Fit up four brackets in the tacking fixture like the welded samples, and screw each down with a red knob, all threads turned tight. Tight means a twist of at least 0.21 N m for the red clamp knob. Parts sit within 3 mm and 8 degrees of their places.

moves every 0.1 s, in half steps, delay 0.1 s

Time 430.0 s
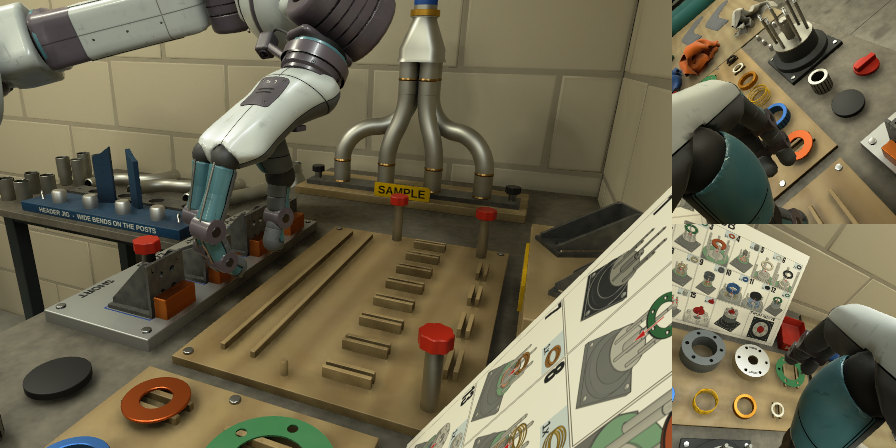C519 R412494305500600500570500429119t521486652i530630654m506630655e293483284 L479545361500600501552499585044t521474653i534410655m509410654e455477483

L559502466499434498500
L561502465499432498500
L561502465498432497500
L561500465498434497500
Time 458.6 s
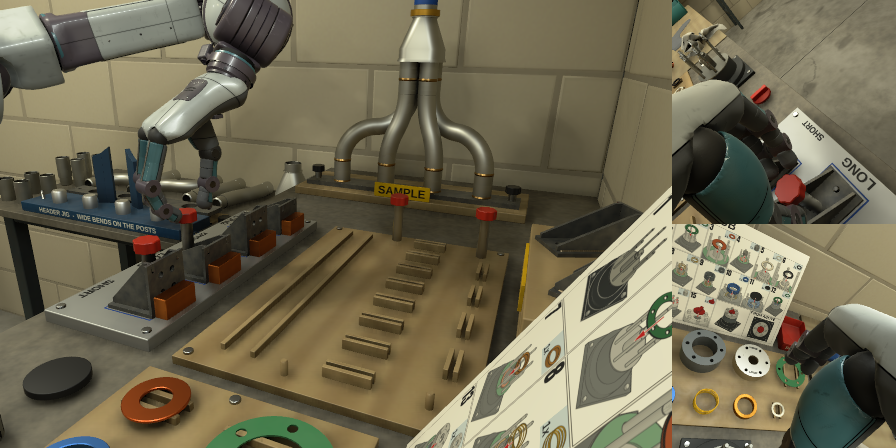C519 R412494305500600500570500429119t521486652i530630654m506630655e293483284 L449548408501600501554498584037t522471653i534413654m509413655e439481534

L499500498498422497500
L499498498498424497500
L499500498499426498500
L499500498499426498500
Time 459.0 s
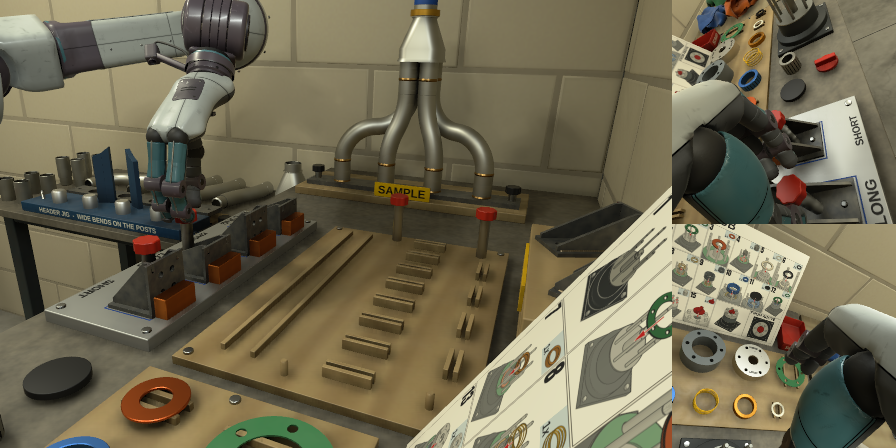C519 R412494305500600500570500429119t521486652i530630654m506630655e293483284 L449548408501600501502499600037t522471653i534413654m509413655e434490545

L499500498499426498500
L499500498498424497500e503486493
L499498498498422497500e510464478
L498500501501420497500
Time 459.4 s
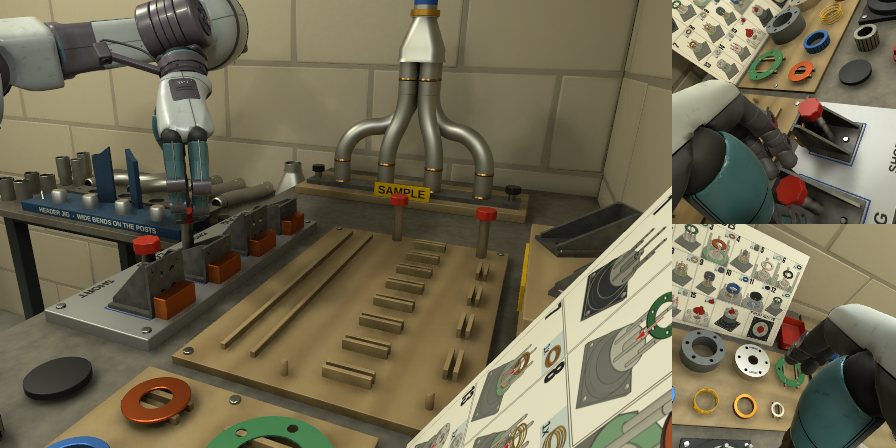C519 R412494305500600500570500429119t521486652i530630654m506630655e293483284 L449548408500600500452500587037t522471653i534413654m509413655e433490546

L499498498501418497500
L499500498501416497500e520386413
L498500497501412497500
L499500498502406499500
